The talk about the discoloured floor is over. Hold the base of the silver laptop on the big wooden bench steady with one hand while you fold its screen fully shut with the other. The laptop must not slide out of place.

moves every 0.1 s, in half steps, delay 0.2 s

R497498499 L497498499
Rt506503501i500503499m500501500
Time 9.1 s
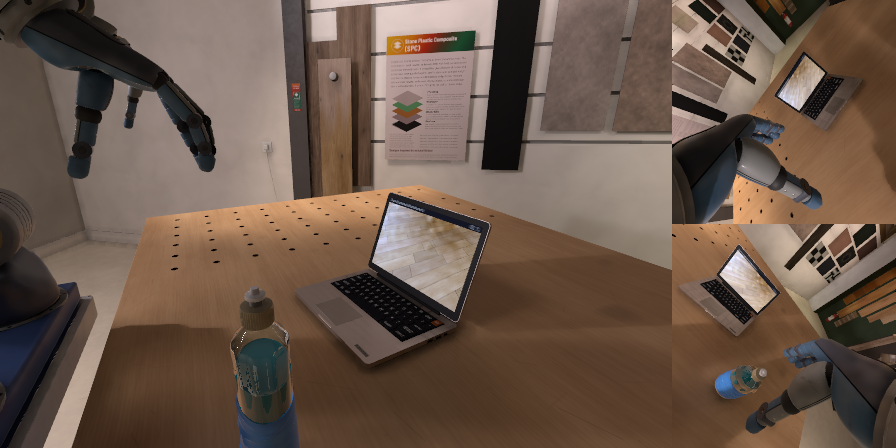C518 R457509330500600500593500536081t513490603i518589604m503590605r489590602e355459298 L416504429500600501407500464081t513510603i518411604m503411605r489410602e324458376

Rt531522501i501508497m500508499r500503499
Rt549548489i503521488m500521494r499511496
Rt543569472i504526481m500528489r497523487
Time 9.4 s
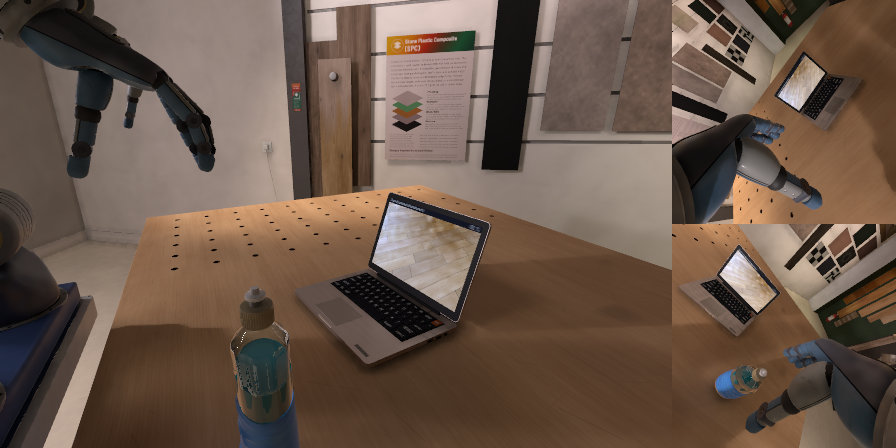C518 R457509330500600500593500536081t514490604i518590604m503590605r489590602e355459298 L416504429500600501407500464081t513510603i518411604m503411605r489410602e324458376

Rt510575460i504523481m500525486r496526483
Rt489554469m500518487
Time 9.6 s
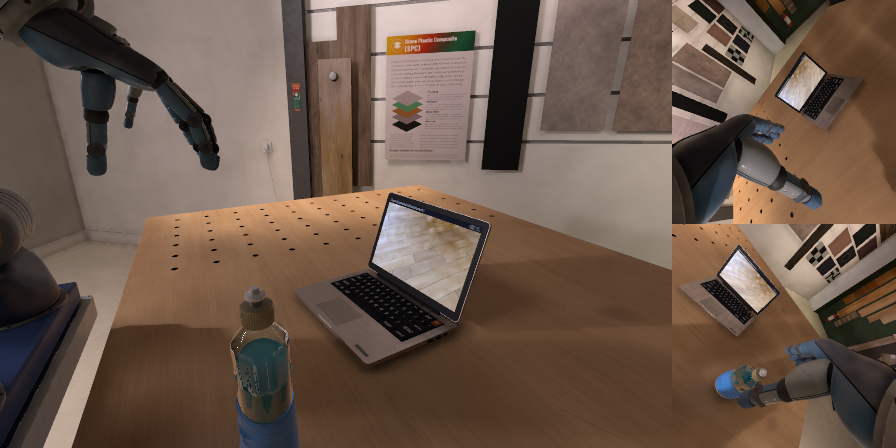C518 R457509330500600500593500536072t553519601i519603598m503604602r489597600e355459298 L416504429500600501407500464081t513510603i518411604m503411605r489410602e324458376

Rt482529483m501510491
Rt488511494r499504496
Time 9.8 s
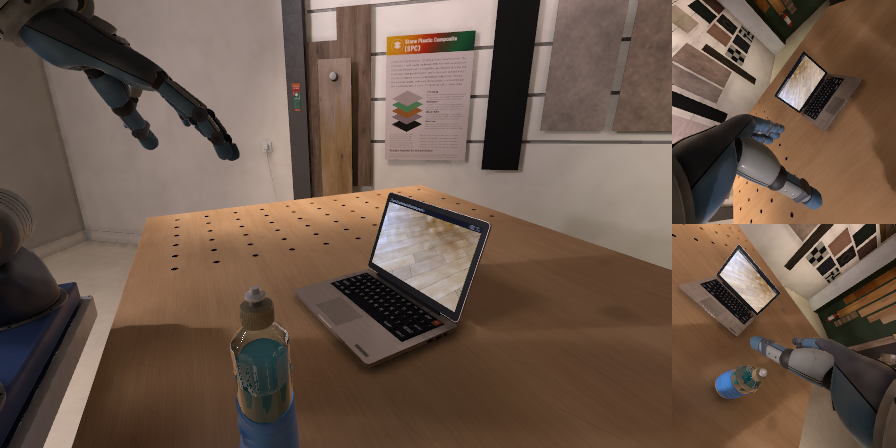C518 R457509330500600500593500536038t565568574i522616587m503621593r486615588e355459298 L416504429500600501407500464081t513510603i518411604m503411605r489410602e324458376

Rt492505498m500503497
R501508509 L512504504
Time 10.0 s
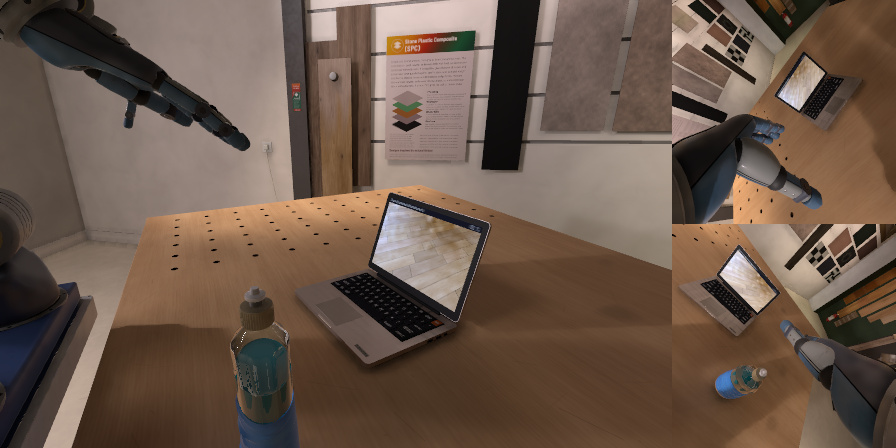C518 R457509330500600500593500536026t552584564i522618585m504627588r485620584e355459298 L416504429500600501407500464081t513510603i518411604m503411605r489410602e324458376

R503522522m500501499 L533512510501498497500
R505538537500502500500 L559520517
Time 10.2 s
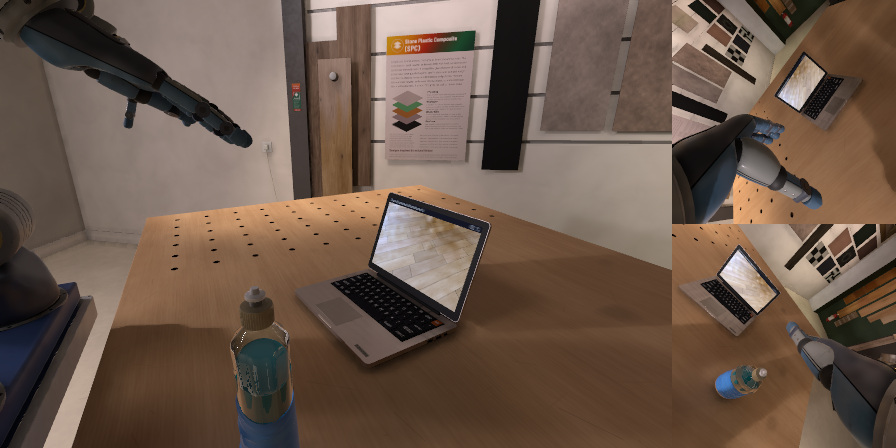C518 R457509331500600500593500536024t548586563i522618584m504629586r485621583e356459298 L416504429500600501407500464081t513510603i518411604m503411605r489410602e325457376

R510550548 L579524522502498496500
R514558555500502500500 L591526526502496496500
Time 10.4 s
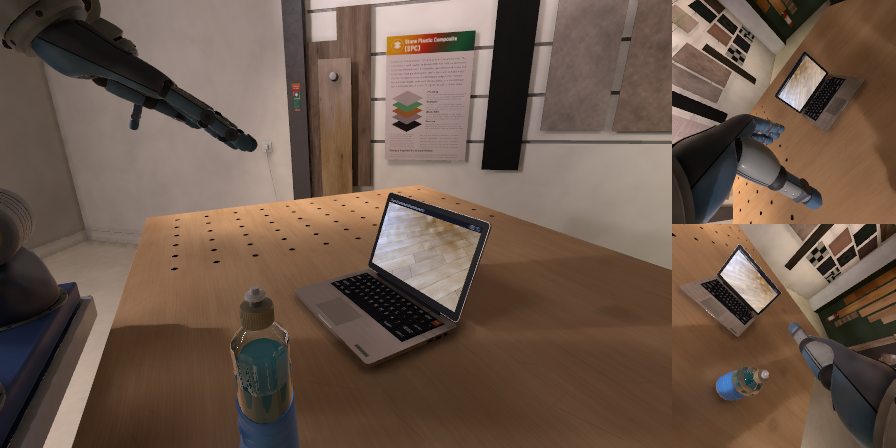C518 R458512334500600500593500536024t547587563i522618584m504629585r485621582e357458301 L421506430501600501407501463081t513510603i518411604m503411605r489410602e330455379

R514560558500502500500 L591528526501496494500
R516560557 L591528526503498493500
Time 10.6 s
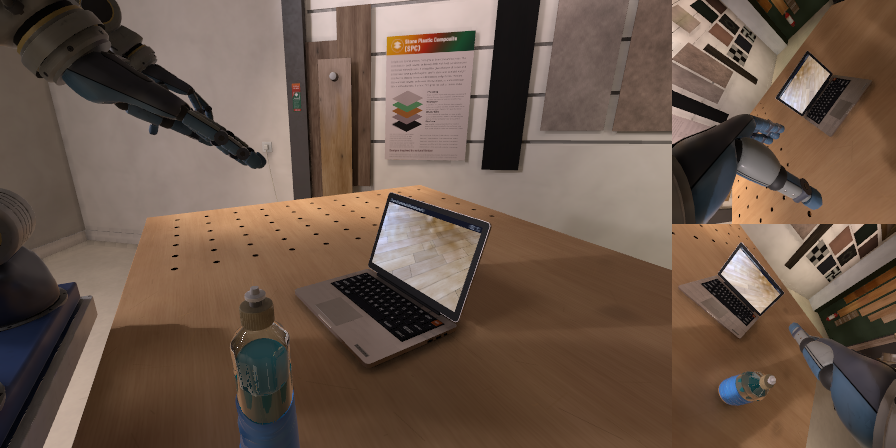C518 R459518340500600500594500535024t547587563i522618584m504629585r485621582e361456304 L431509433502600502407502463081t513510603i518411604m503411605r489410602e339453383

R516560554502502499500 L591526526503498493500
R518560553 L592526528502498496500
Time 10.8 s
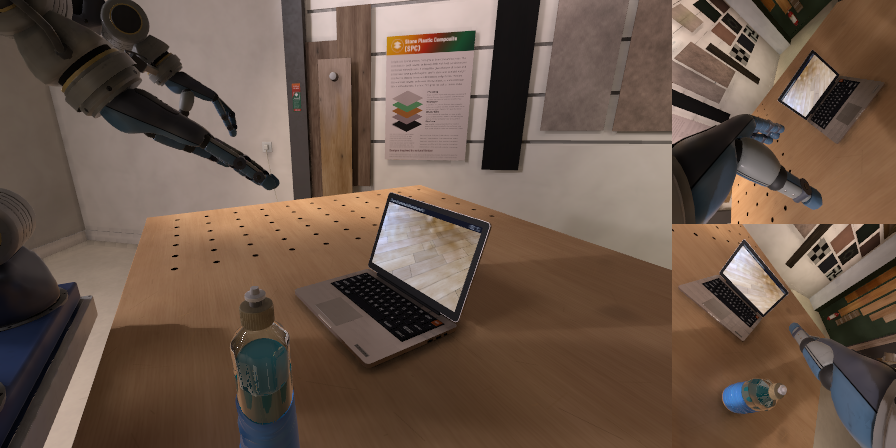C518 R461525346499600500594501535024t547587563i522618584m504629585r485621582e366454309 L441512436504600502408504462081t513510603i518411604m503411605r489410602e349451387

R519560552 L592524528502498496500
R519562552500498500500 L591524526503498493500
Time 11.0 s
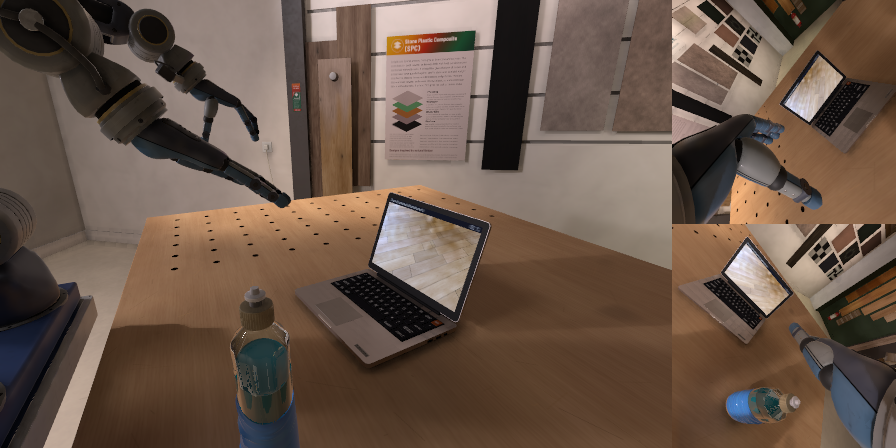C518 R463532352500600500594500534024t547587563i522618584m504629585r485621582e372452315 L452515439505600503408506461081t513510603i518411604m503411605r489410602e359451392

R520564549 L590526525503498493500
R521564546500498500500 L591526526501498494500
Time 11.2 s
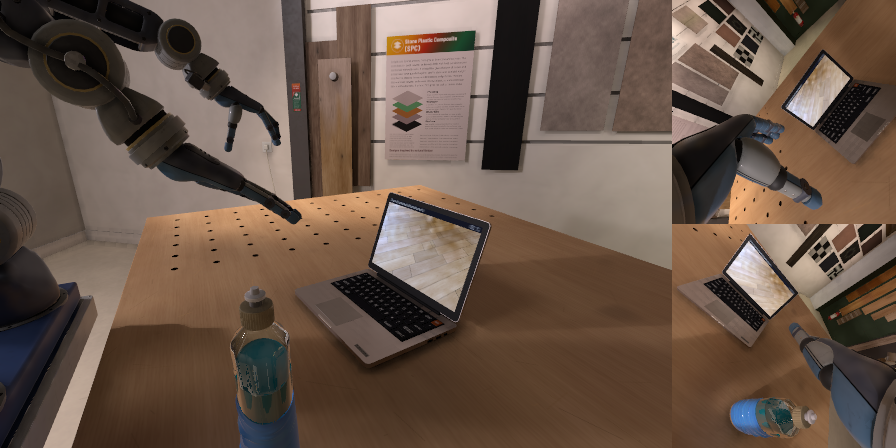C518 R466539358500600500594500534024t547587563i522618584m504629585r485621582e379451321 L462518442506600503409507460081t513510603i518411604m503411605r489410602e368452396

R523566542500496500500 L591526526502498496500
R523566542501494497500 L591526526504498495500
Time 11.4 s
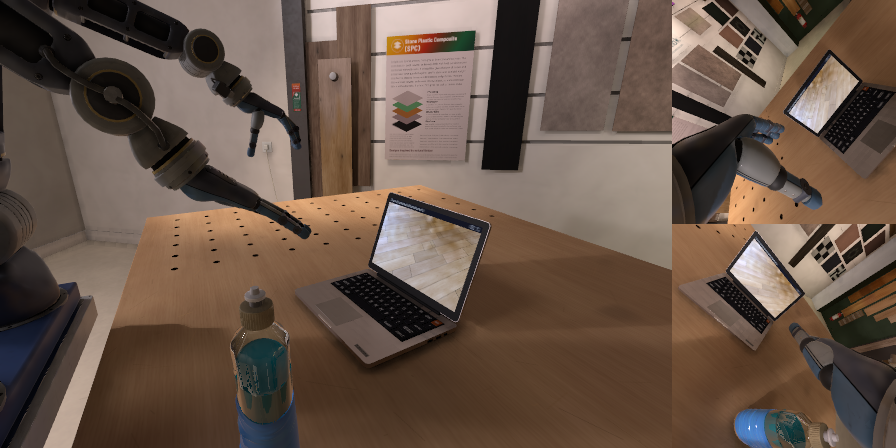C518 R468546363499600500594501535024t547587563i522618584m504629585r485621582e387451328 L473521445508600504409509460081t513510603i518411604m503411605r489410602e378454399

R523568540501494497500 L591526526503500493500
R524570537500494500500 L590526525501500494500
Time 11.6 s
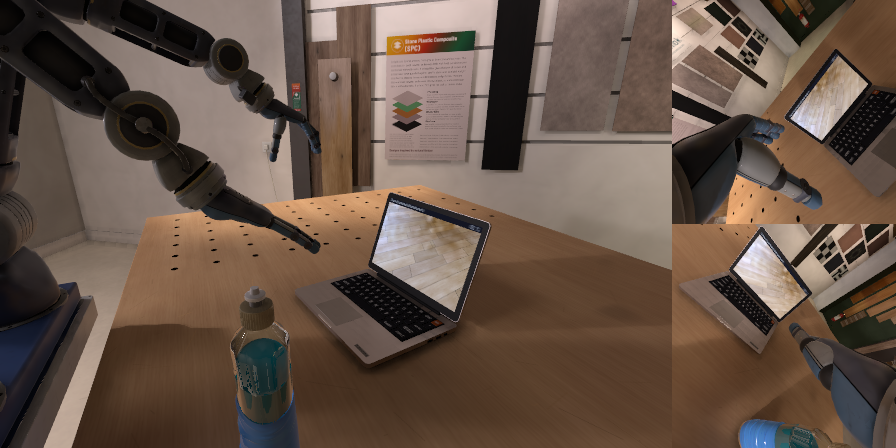C518 R470552367499600500593501536024t547587563i522618584m504629585r485621582e391452331 L481523447509599505409510459081t513510603i518411604m503411605r489410602e383456401

R524572532500492500500 L590528528501500494500
R521572529502492499500 L590530525503502493500
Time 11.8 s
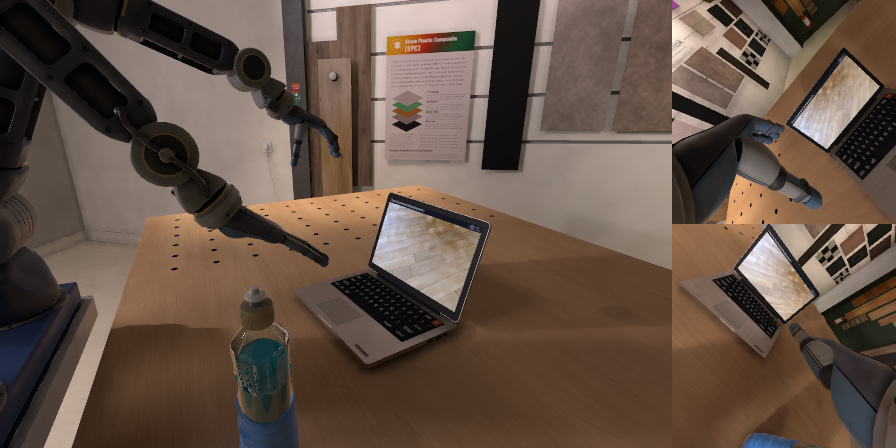C518 R474561372500600500592500539024t547587563i522618584m504629585r485621582e403455340 L494527451512599506410513459081t513510603i518411604m503411605r489410602e396462406

R522574526502490499500 L589532526
R524576522500490500500e585546528 L589532526502500496500
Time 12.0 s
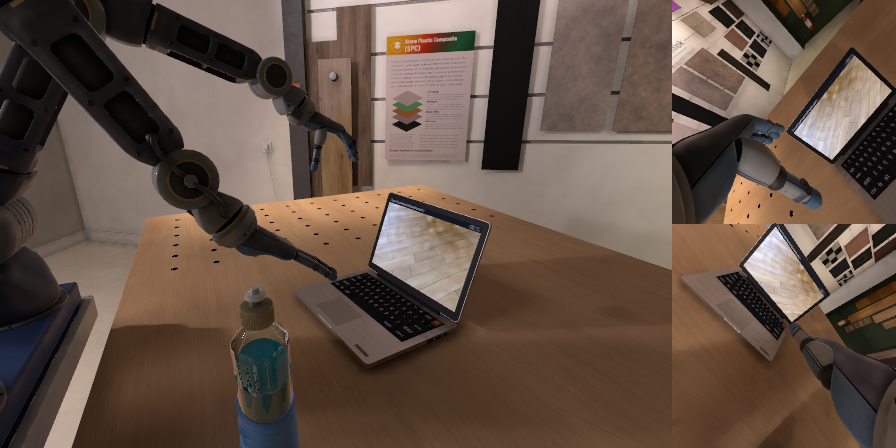C518 R477570376500600499591500541024t547587563i522618584m504629585r485621582e412458345 L504531454513599506410514459081t513510603i518411604m503411605r489410602e405468409

R522578519500490500500e583550525 L589536526503500493500
R519574514502490499500e573550524 L582536523
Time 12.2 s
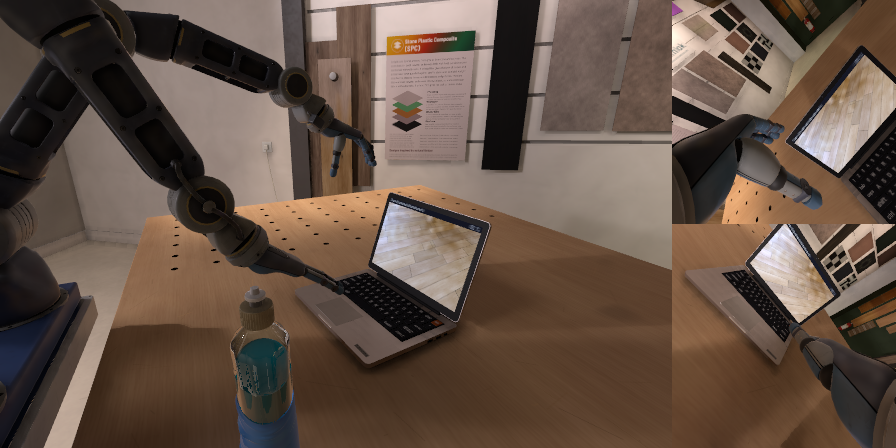C518 R479578379500600500589500545024t547587563i522618584m504629585r485621582e421463348 L514534457514599507410516460081t513510603i518411604m503411605r489410602e414475412

R514568510502490499500e564550521 L572536522502502496500
R512556507500492500500 L559532517502502496500
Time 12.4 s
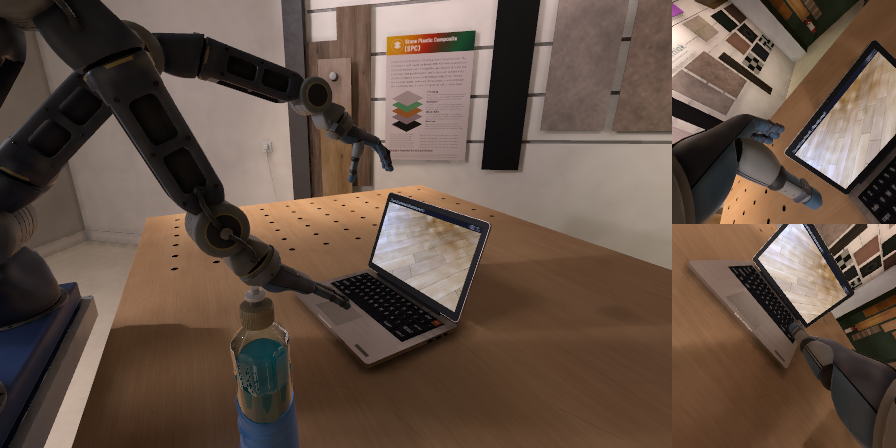C518 R482587381500600500588500548024t547587563i522618584m504629585r485621582e429469351 L524539460516598507410518460081t513510603i518411604m503411605r489410602e421484415

R509544503500494500500 L544528512501500494500
R504526499500496500500 L526516507
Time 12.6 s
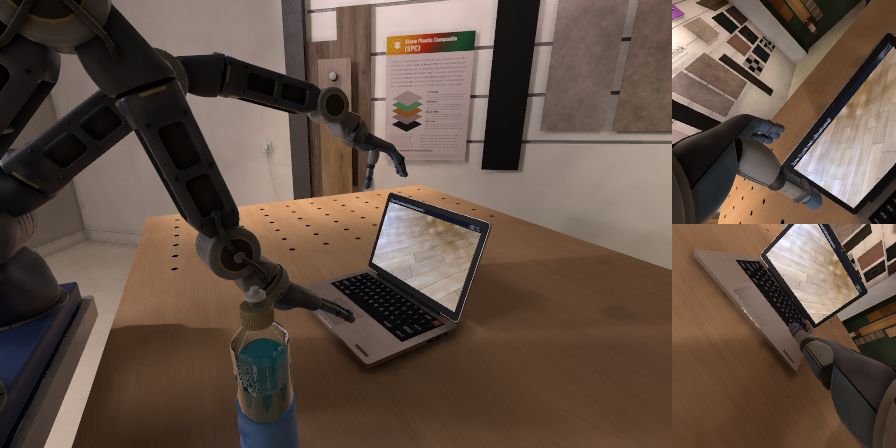C518 R484594382500600500586500551024t547587563i522618584m504629585r485621582e435474353 L532543462517598508410519461081t513510603i518411604m503411605r489410602e427493417

R499510498 L509506503
hold
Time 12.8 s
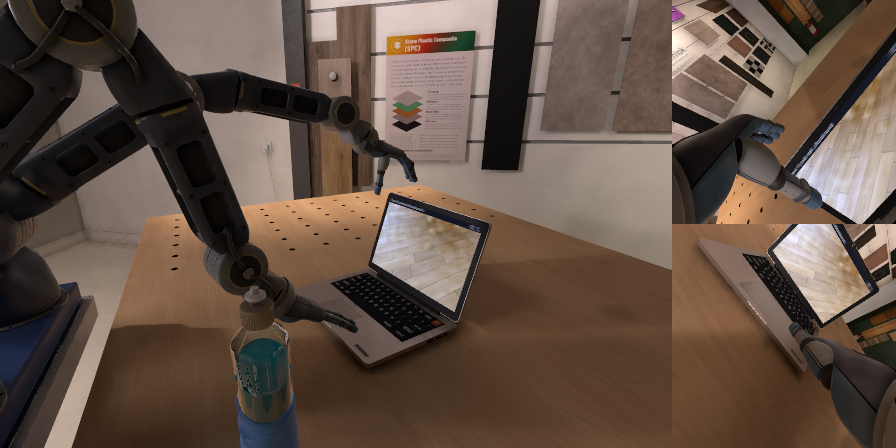C518 R485599382500600500585500553024t547587563i522618584m504629585r485621582e438477353 L536546463519598508410520461081t513510603i518411604m503411605r489410602e430497418

hold
hold
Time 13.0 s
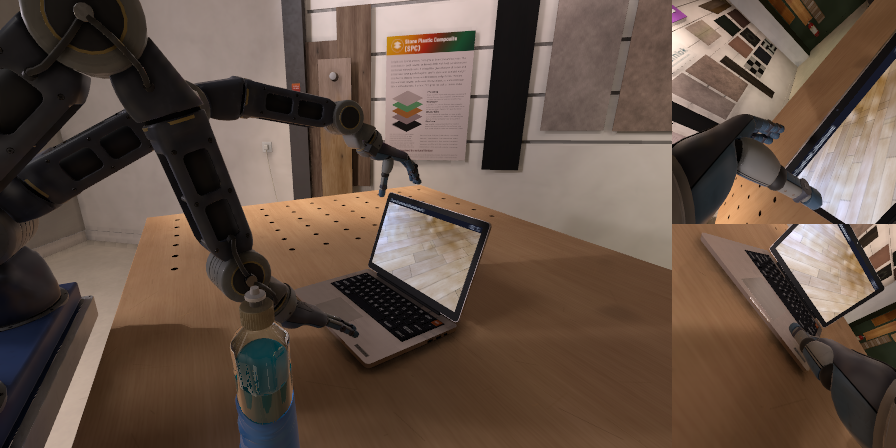C518 R485599382500600500585500553024t547587563i522618584m504629585r485621582e438477353 L537546463519598508410521461081t513510603i518411604m503411605r489410602e430498419

hold
L496496498
R499496498
L496496498
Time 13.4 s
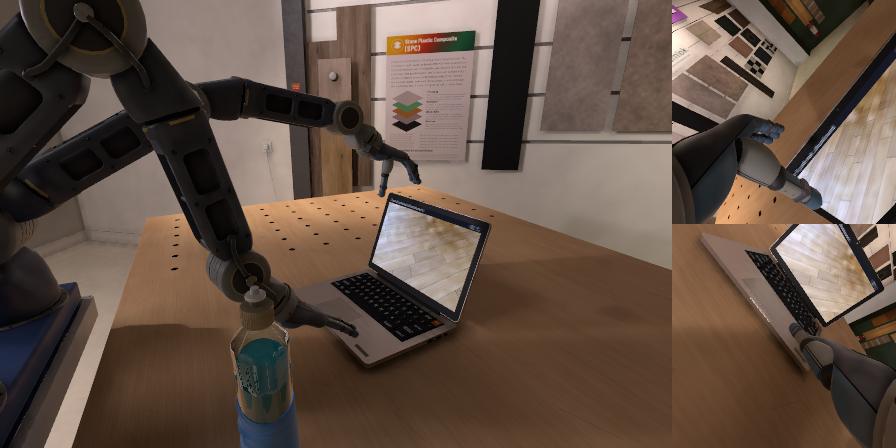C518 R485599382500600500585500553024t547587563i522618584m504629585r485621582e438477353 L537546463519598508410521461081t513510603i518411604m503411605r489410602e430498419

hold
R497498499
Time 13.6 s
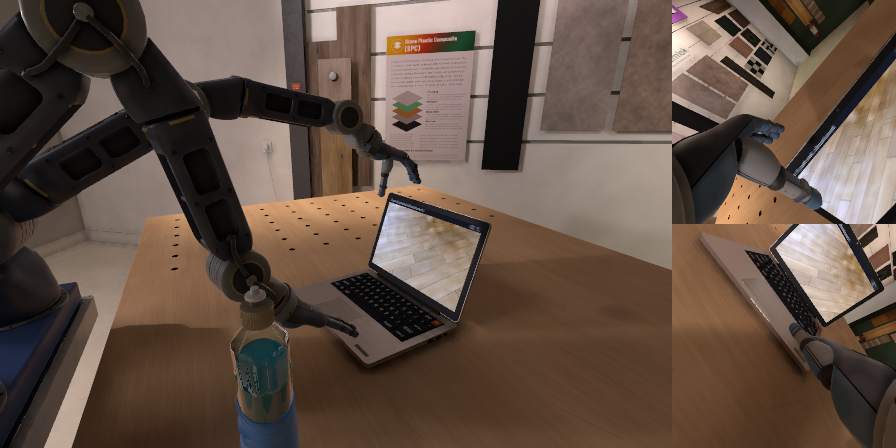C518 R485599382500600500585500553024t547587563i522618584m504629585r485621582e438477353 L537546463519598508410521461081t513510603i518411604m503411605r489410602e430497418

hold
R497502499 L500504500
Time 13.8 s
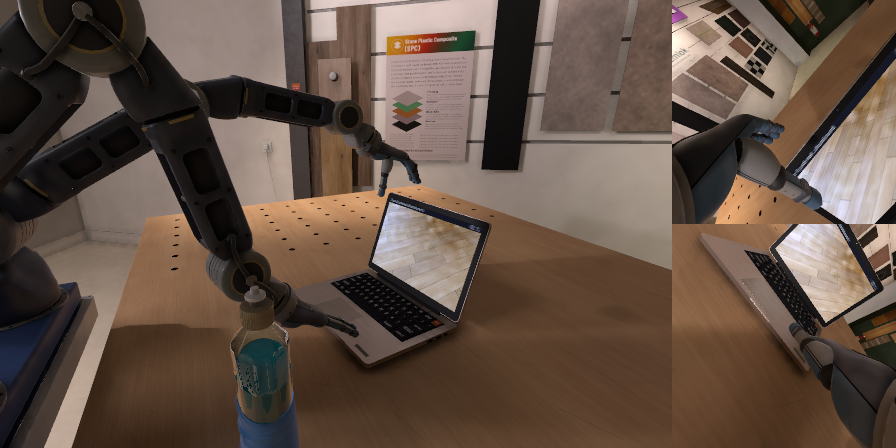C518 R485599382500600500585500553024t547587563i522618584m504629585r485621582e438476353 L537546463519598508410521461081t513510603i518411604m503411605r489410602e430497418

R500514500 L505532504
R500526500 L509562506
R502530499 L509576506
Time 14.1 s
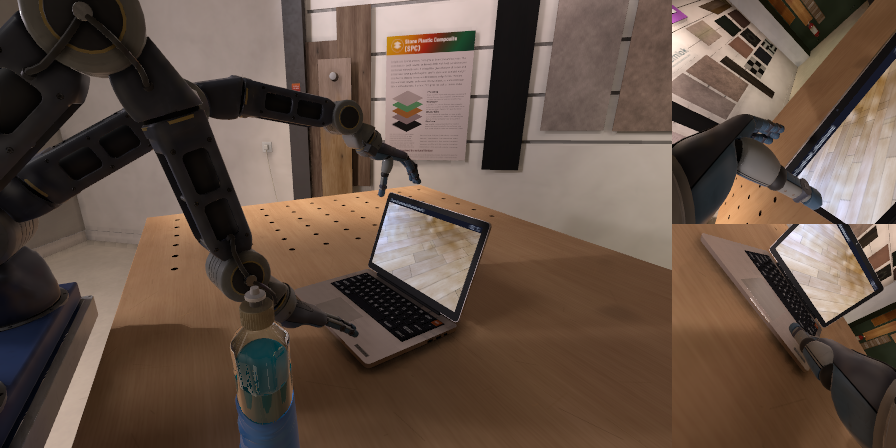C518 R485600382500600500585500553024t547587563i522618584m504629585r485621582e439478354 L537547463519598508410521461081t513510603i518411604m503411605r489410602e431499419

R503526501 L507574503
R500520500 L497552499
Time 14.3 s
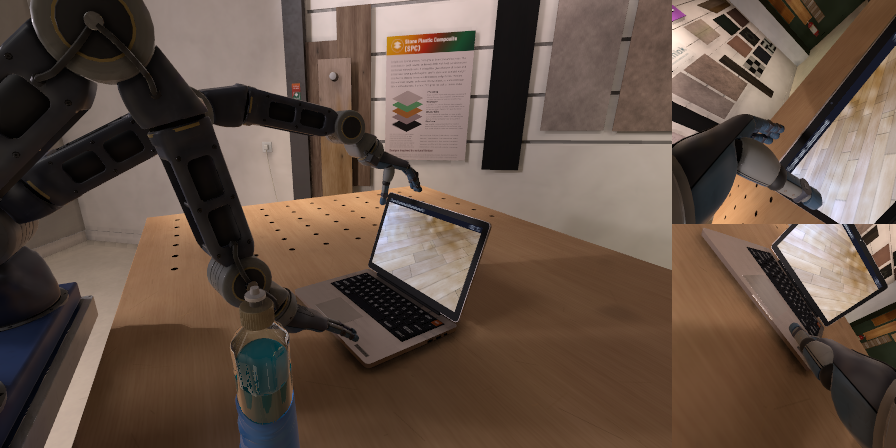C518 R485603382499600500585501553024t547587563i522618584m504629585r485621582e441480355 L539555464519598508410521461081t513510603i518411604m503411605r489410602e432503420

R497514499 L486524493
R497508499 L472494483
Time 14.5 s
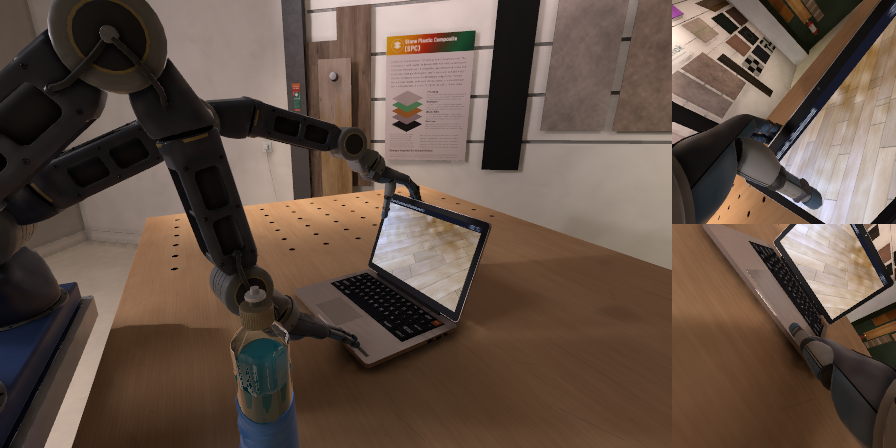C518 R485606383499600500585501553024t547587563i522618584m504629585r485621582e443482356 L539563465519598508410521461081t513510603i518411604m503411605r489410602e433506420

R497506499i500502497 L455480472
Ri500502497m500498502 L434470462
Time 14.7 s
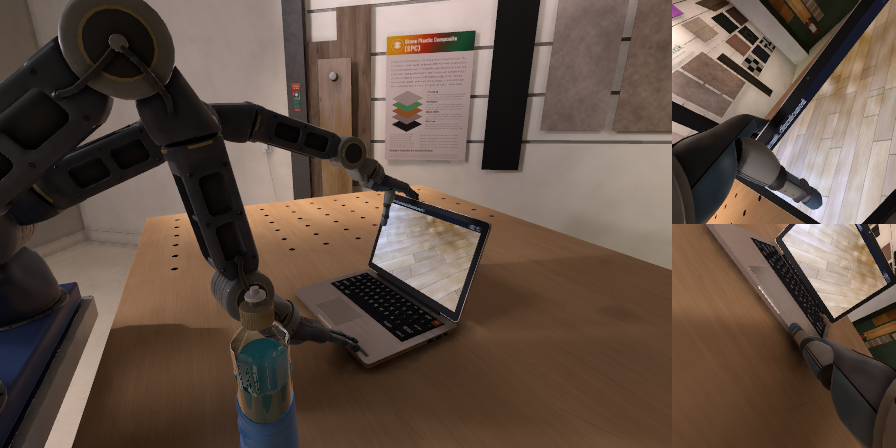C518 R485607383500600500585500553025t547587563i522619584m504630584r485621582e443483356 L538564464520598508411521461081t513510603i518409604m503411605r489410602e432501419

Ri500502497m500498503 L417466454499502503500i500503501
Ri500502497m500497503 L410472449499502506500
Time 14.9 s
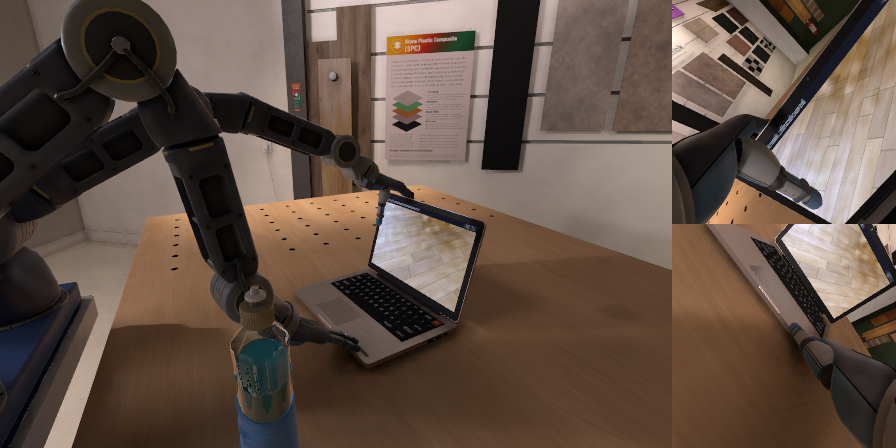C518 R485607383501600500585499553025t547587563i522619583m504631584r485622582e443483356 L532562461519598508410521461081t513510603i518409604m503411605r489410602e427492417

Ri500502496m500497504 L408484448497500507500
Ri500502496 L408496448497500509500i500502501
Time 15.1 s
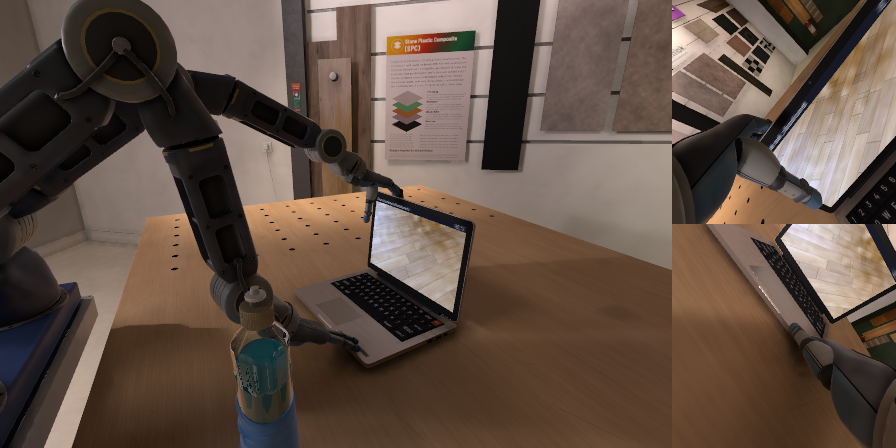C518 R485607383501600501585499553025t547587563i522619583m504631584r485622582e443483356 L523558455518598508410520461081t513510603i518410604m503411605r489410602e420482414

Ri500502496m500496504 L410508449495500510500
Ri500502496m500497503 L411522451495500510500
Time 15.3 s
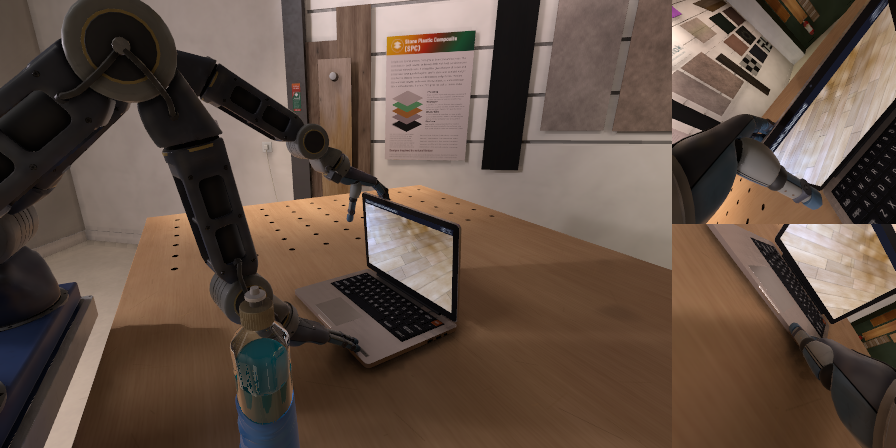C518 R485607383501600501585499553025t547587563i522620583m504631584r485622582e443483356 L513557450516599507410517461081t513510603i518410604m503411605r489410602e414475410

Ri500502495 L414532453497500509500
Rm499496505 L420544454497500509500
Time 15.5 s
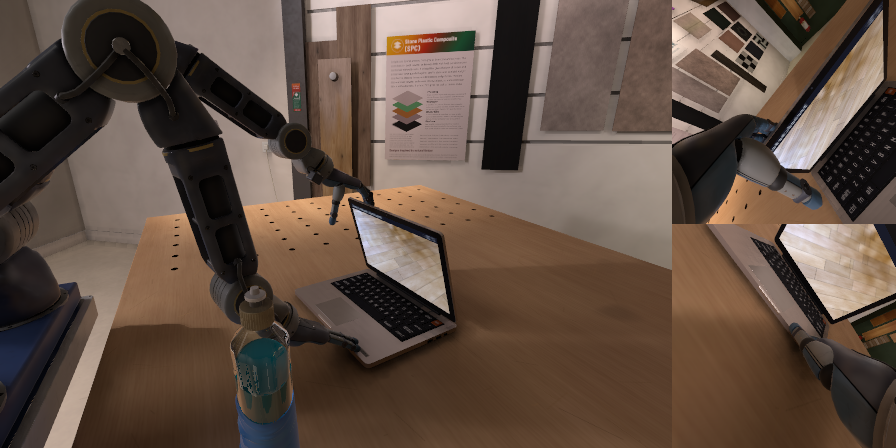C518 R485607383501600501585499553025t547587563i522620583m504630584r485622582e443483357 L503559444512599505409513461081t513510603i518410604m503411605r489410602e409470407

Ri500500498 L427554457497500509500
Ri500499501m499495506 L435566463495500510500
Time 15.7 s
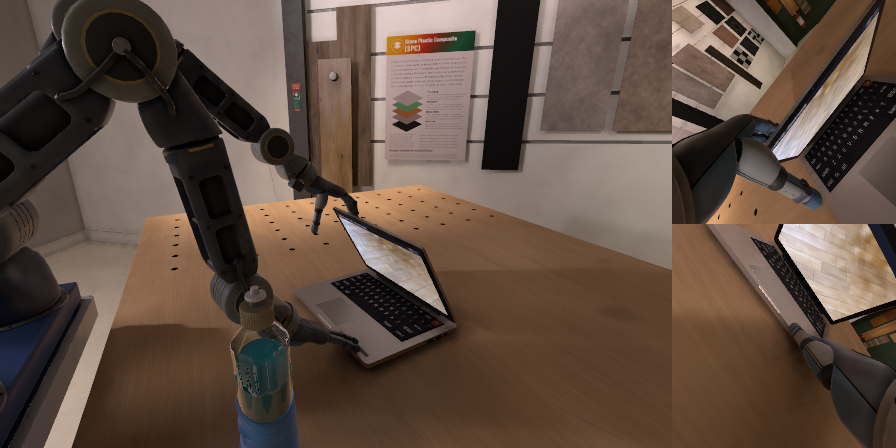C518 R485608383501600500585499553026t547587563i522621581m504630583r485622582e443483357 L494563439509600504409510461081t513510603i518411604m503410605r489410602e406468405

Ri500499503 L443572468497500509500i500502501
Ri500498503 L452576474497500507500
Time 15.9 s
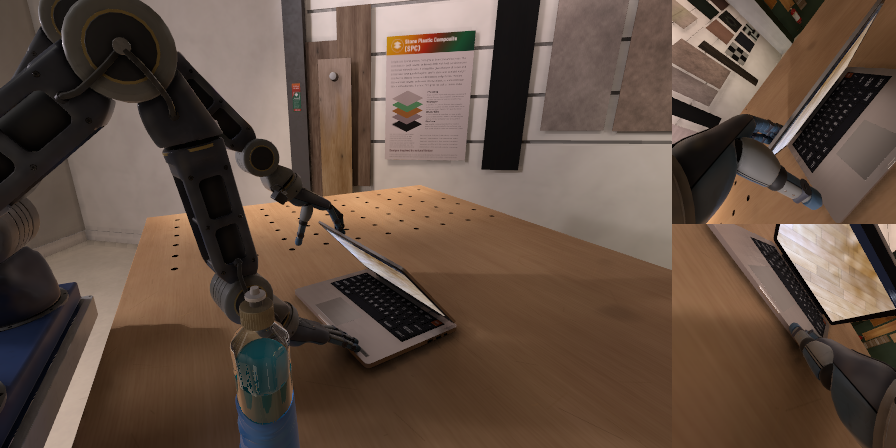C518 R485607383501600500585499553026t547587563i522621579m504630584r485622582e443483357 L486570435505600502408506461081t513510603i518411604m503410605r489410602e406467405

Ri500500501m500495506 L462572479497500507500
Rm500494506 L474562486
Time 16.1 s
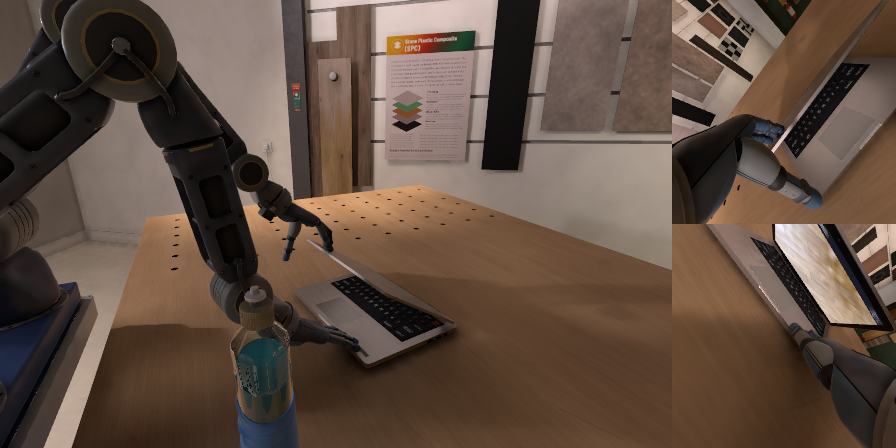C518 R485607383501600501585499553026t547587563i522621581m503630584r485622582e443483357 L481578432502600501408503461081t513510603i518411604m503410605r489410602e408469405

R496500498 L483548489
R492492495 L490530495i500499500
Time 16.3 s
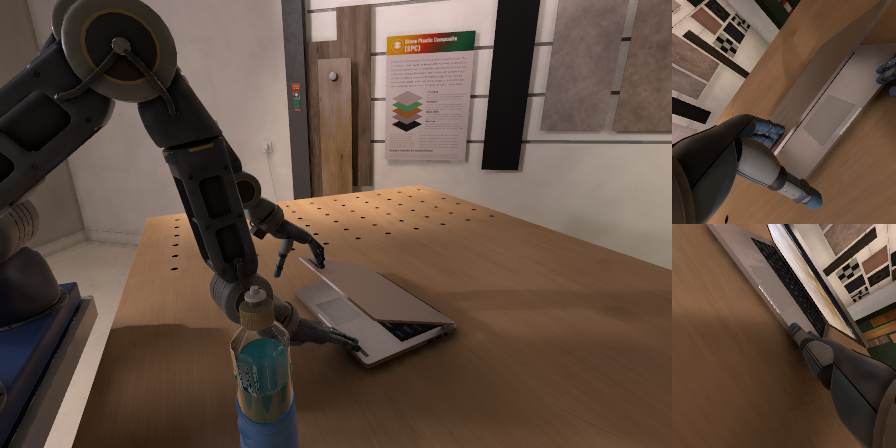C518 R486607383501600501585499553025t547587563i522620581m504630584r485622582e443483357 L477586430500600500408500460081t513510603i518412605m503410605r489410602e411472407

R486486493m500494506 L496516498
R475490488 L497508499
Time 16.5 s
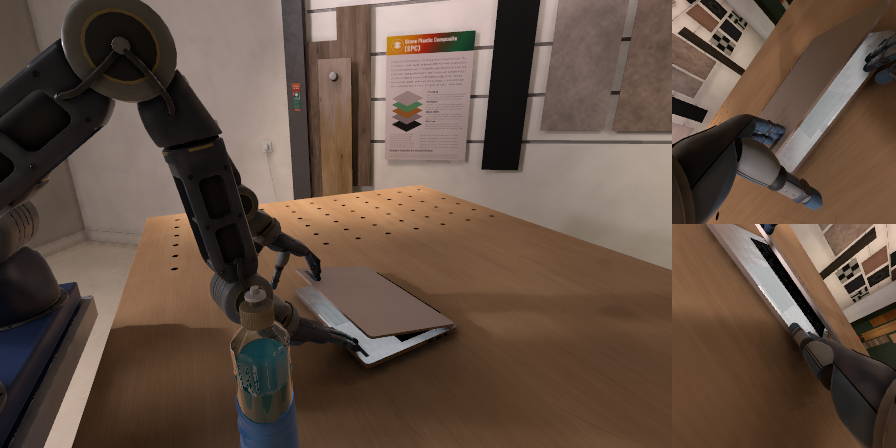C518 R485607383501600501585499553025t547587563i522621581m504629585r485622582e443483356 L476591429500600500408500461081t513510603i518412605m503410605r489410602e413474407

R470500484m500496504
R477512486m500502499 L497502499
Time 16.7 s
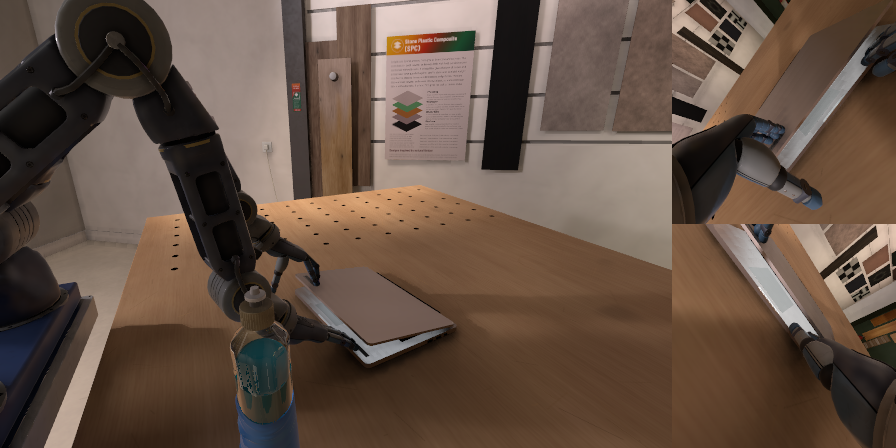C518 R484606382500600500585500553023t547587563i522621581m504625589r485622582e441481356 L475593429500600500408500461081t513510603i518412605m503410605r489410602e414474408

R490520495m500504496 L497504499
R502514503m500505495 L497506499
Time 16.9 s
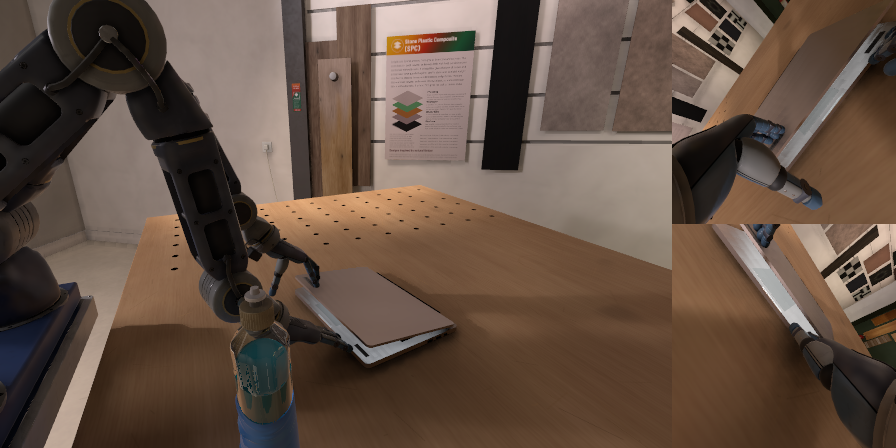C518 R481606380500600500585500553022t547587563i522621581m504623591r485622582e442481356 L475593429500600500408500461081t513510603i518412605m503410605r489410602e414475408

R509502506 L497506499
R507498503
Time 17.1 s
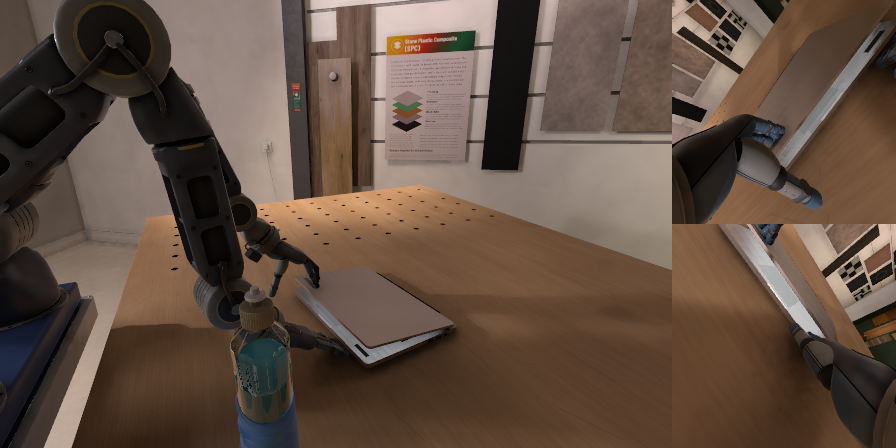C518 R480609380500600500585500553024t547587563i522621581m504626588r485622582e443483356 L475594429500600500408500461081t513510603i518412605m503410605r489410602e415475408

R503498501
hold
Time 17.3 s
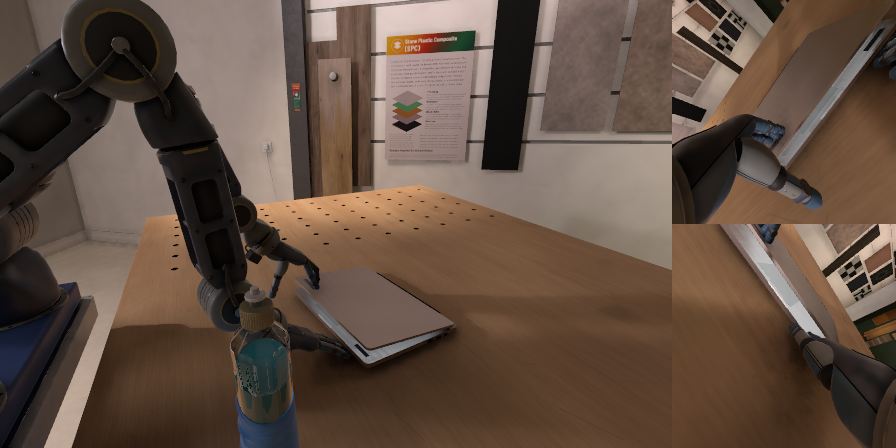C518 R481609380500600500585500553025t547587563i522621581m504629586r485622582e443483356 L475594429500600500408500461081t513510603i518412605m503410605r489410602e415475408

hold
L496506498
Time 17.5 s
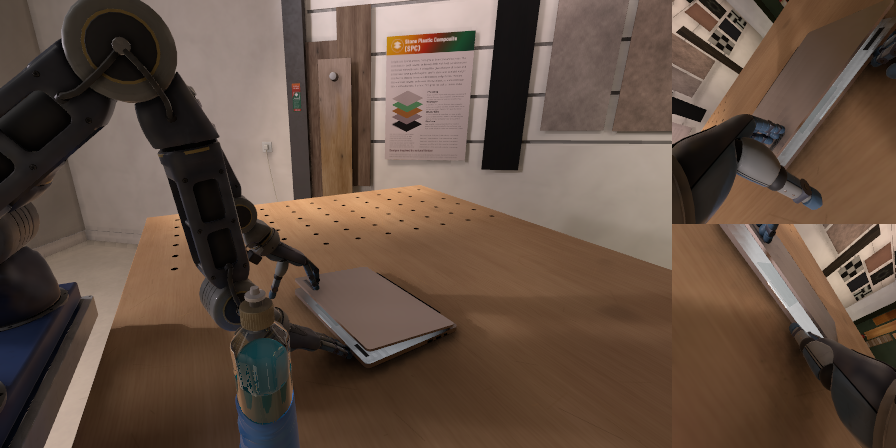C518 R482609380500600500585501553025t547587563i522621581m504629586r485622582e443483356 L475594429500600500408500461081t513510603i518412605m503410605r489410602e415475408

L496514498
Rm500501499 L496516498
L497512499
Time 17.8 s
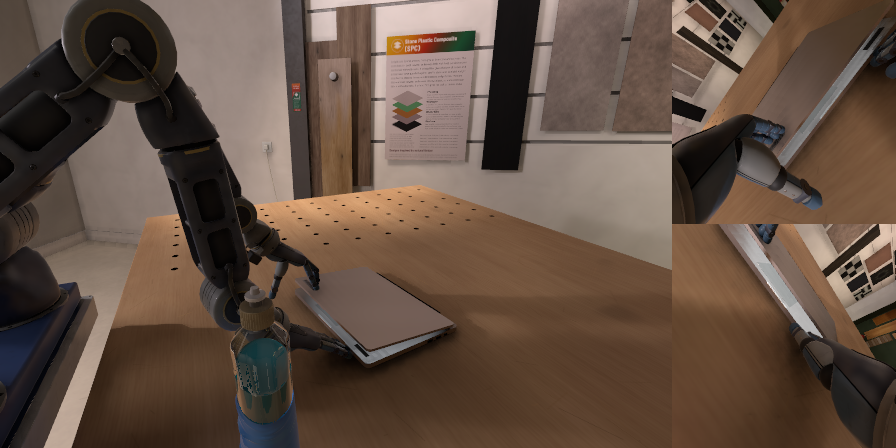C518 R482609380500600500585500553025t547587563i522621581m504629586r485622582e443483356 L475596428500600500408500461081t513510603i518412605m503410605r489410602e416476409

Rm500501498 L497508499
Rm500500499 L499506498
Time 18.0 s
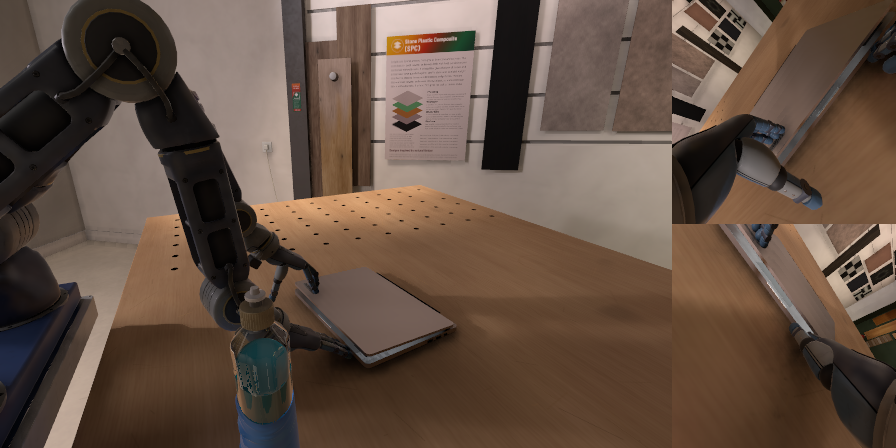C518 R482609380500600500585500553025t547587563i522621581m504629586r485622582e443483356 L475597428500600500408500461081t513510603i518412605m503410605r489410602e417477409

Rm500501498 L499504498
Rm500501499 L499502498
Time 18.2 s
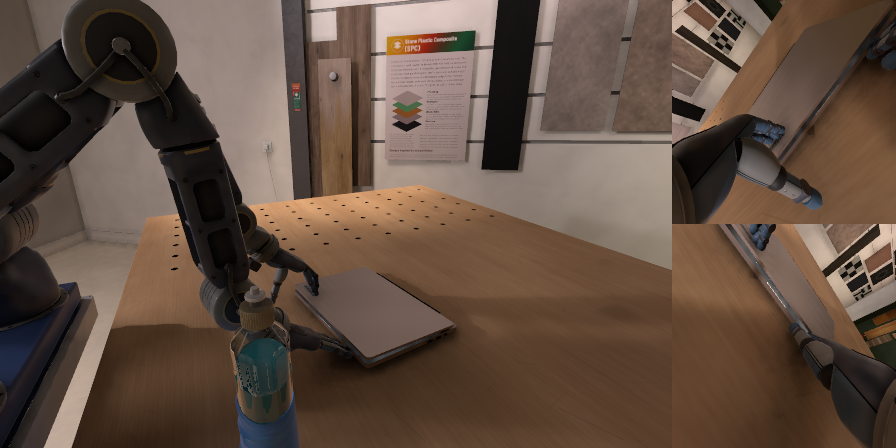C518 R482609380500600500585500553025t547587563i522621581m504629586r485622582e443483356 L475598428500600500408500460081t513510603i518412605m503410605r489410602e418478409

Rm500500501 L497502499
R498498501 L497502499
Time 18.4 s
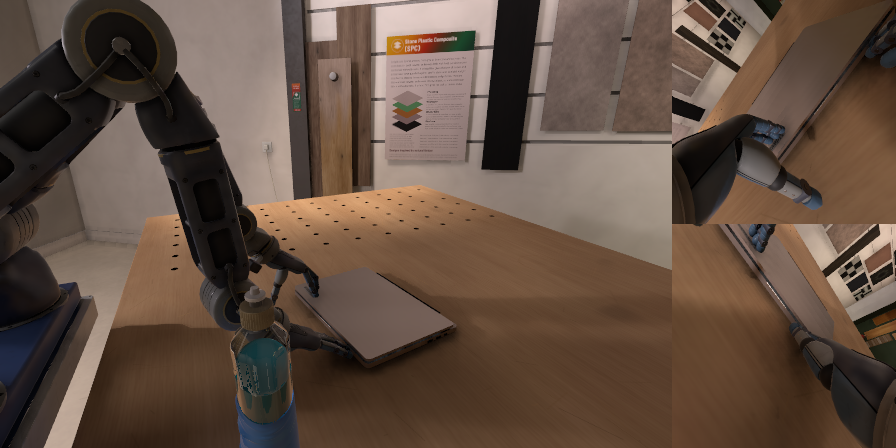C518 R482609380500600500585500553025t547587563i522621581m504628586r485622582e443483356 L475599428500600500408500460081t513510603i518412605m503410605r489410602e418478409

Rm500501499 L497502499
Rm500500499 L497504499
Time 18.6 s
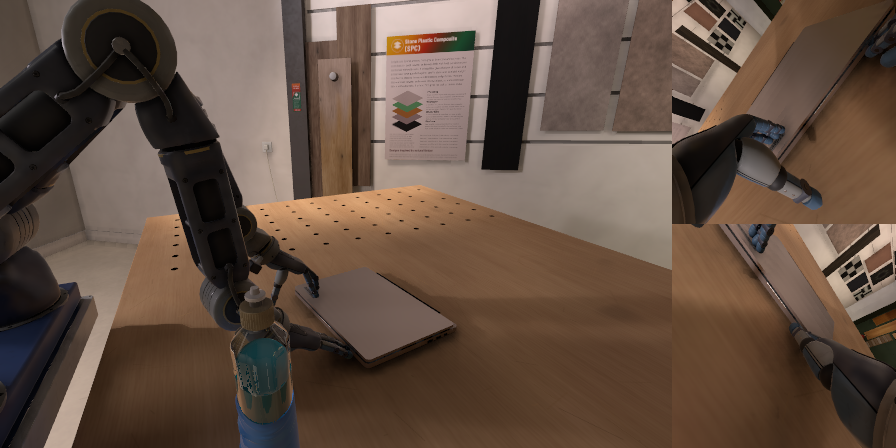C518 R482609380500600500585500553025t546587563i522621581m504629586r485622582e443483356 L475599428500600500408500461081t513510603i518412605m503410605r489410602e418478410

Rm501500499 L497506499
Rm501501498 L496508498
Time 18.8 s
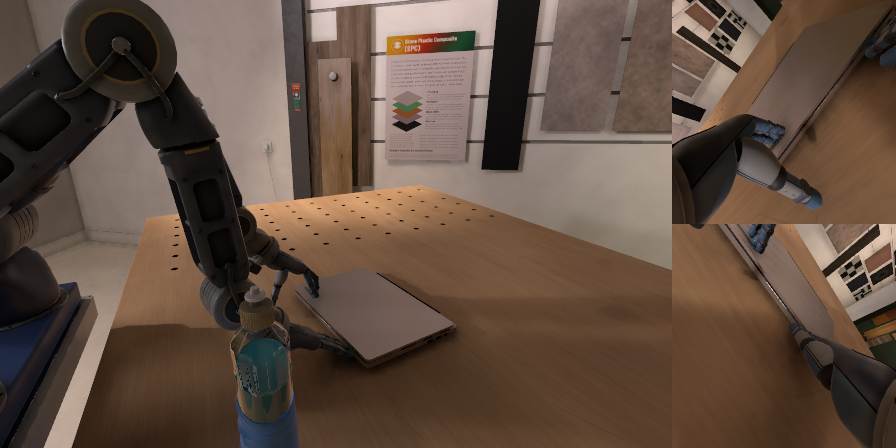C518 R482609381500600500585500553025t546587563i522621581m503628587r485622582e443483357 L475599428501600500408501461081t513510603i518412605m503410605r489410602e418479410

Rm500501499
Rm500500501
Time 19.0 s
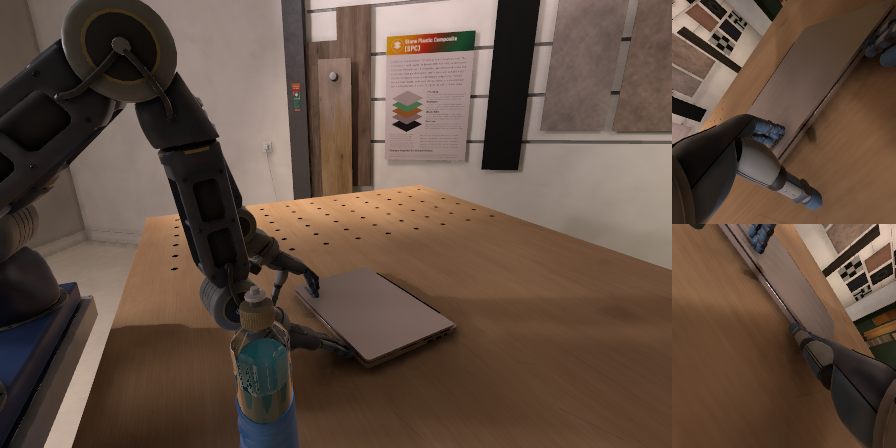C518 R482609381500600500585500553024t546587563i522621581m504628586r485622582e443483357 L475599428501600501408501461081t513510603i518412605m504411605r489410602e418479410

Lm500500501
Rm500501500
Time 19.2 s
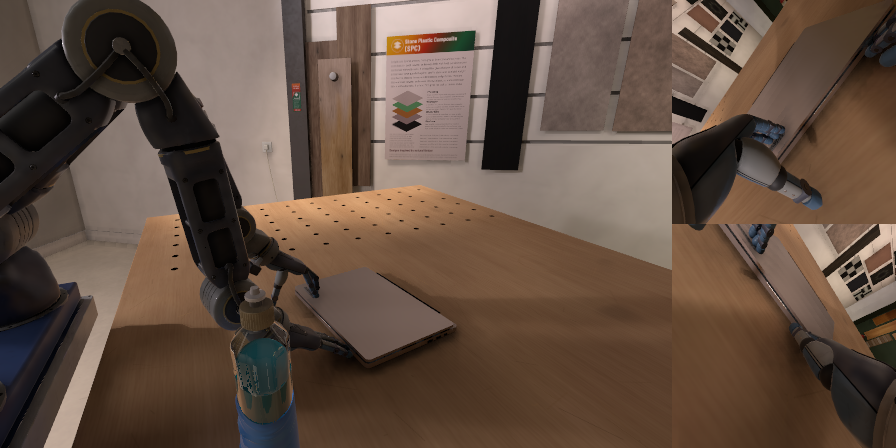C518 R482609381500600500585500553025t546587563i522621581m504628586r485622582e443483357 L475599428501600501408502460081t513510603i518412605m503410605r489410602e418479410

R496498498m500501499 L497504499
R487490492 L497488499
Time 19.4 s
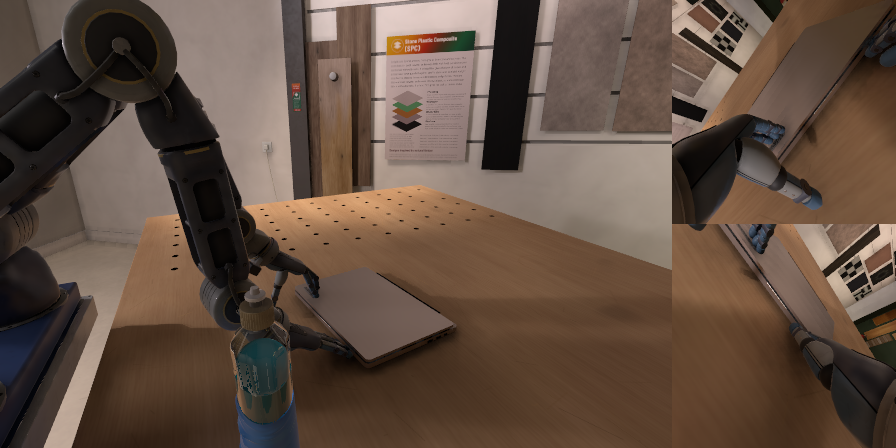C518 R482609381500600500585500553025t546587563i522621581m504628587r485622582e443483357 L475599428501600501408502460081t513510603i518412605m503411605r489410602e418479410

R477478486 L494464499
R467448483m500500499 L483432497
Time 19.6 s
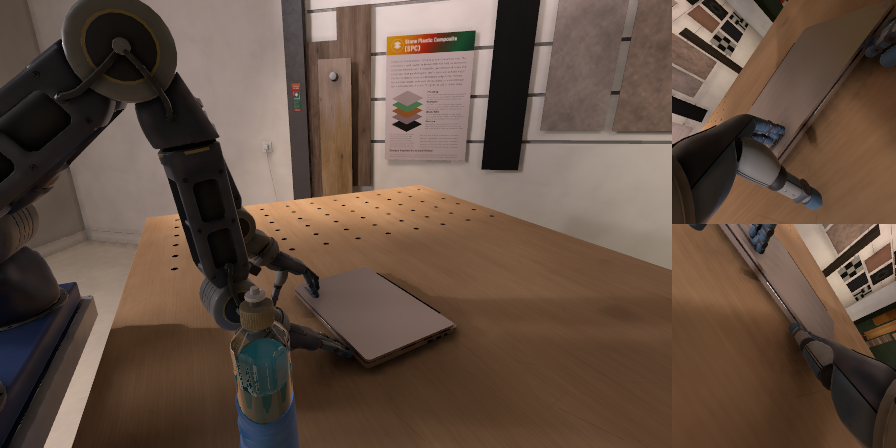C518 R481609380500600500585500553025t546587563i522621581m504629587r485622582e443483356 L475599428501600501408501460081t513510603i518412605m503411605r489410602e418478409

R465422480 L469410496
R468412480m500500499 L459408496
